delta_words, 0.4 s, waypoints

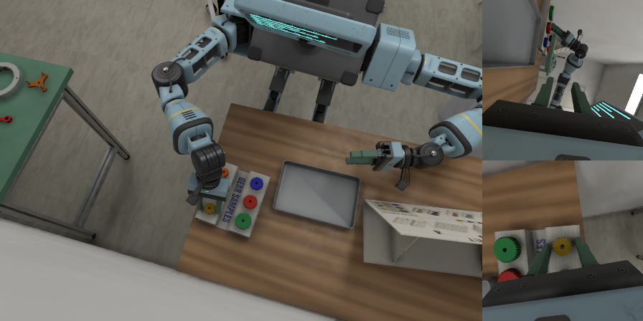R -129 962 231, -9 92 -39, -98 0 21, 48. L 294 880 355, -100 1 0, -1 -100 0, 36. Base. Camera 1792, -3 93 37, 100 3 0

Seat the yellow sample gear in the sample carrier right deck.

R left 8 up 36 away 14 L right 0 tipaway 0 B500500500
